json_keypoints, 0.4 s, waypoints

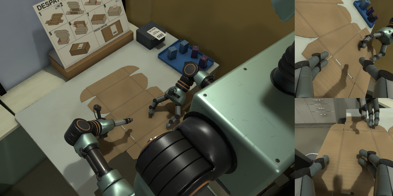R 390 -35 24, -14 80 -59, 98 19 2, 75, tips 0 -47 146, 12 45 146, -12 45 147. L 460 121 47, 16 -75 -64, -62 -58 53, 76, tips 0 46 145, 12 -45 147, -12 -48 147. Base. Camera -22 375 926, 47 -38 -80, -60 -80 3
{"right": {"points": [407.4, -131.1, 94.2, 343.6, -44.3, 23.2, 436.6, -26.5, 24.7], "thumb": [0.0, -46.6, 145.8], "index": [11.5, 45.3, 146.4], "middle": [-11.5, 45.1, 146.6]}, "left": {"points": [441.5, 210.8, 124.3, 430.5, 93.0, 72.3, 489.9, 148.9, 21.7], "thumb": [0.0, 46.3, 145.2], "index": [11.5, -45.4, 146.7], "middle": [-11.5, -48.2, 146.9]}, "base": [0.0, 0.0, 0.000]}

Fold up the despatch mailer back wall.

{"right": {"points": [407.5, -132.3, 90.7, 342.5, -46.9, 20.2, 432.2, -28.0, 20.0], "thumb": [0.0, -46.5, 145.0], "index": [11.5, 44.8, 146.8], "middle": [-11.5, 40.4, 147.3]}, "left": {"points": [436.3, 210.7, 119.7, 426.0, 91.8, 69.2, 484.5, 149.4, 16.3], "thumb": [0.0, 46.6, 145.2], "index": [11.5, -44.8, 146.9], "middle": [-11.5, -49.2, 146.0]}, "base": [-0.7, 0.1, 0.000]}
